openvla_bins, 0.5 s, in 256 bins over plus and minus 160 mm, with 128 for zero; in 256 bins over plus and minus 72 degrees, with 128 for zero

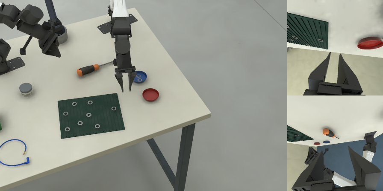R -365 -193 1900, 77 33 55, -22 -66 71, 75. L -71 -26 1828, 12 99 8, 98 -13 15, 26. Camera 1398, 2 -68 -74

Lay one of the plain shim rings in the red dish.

128 128 128 128 128 128 255 95 167 117 127 128 128 91
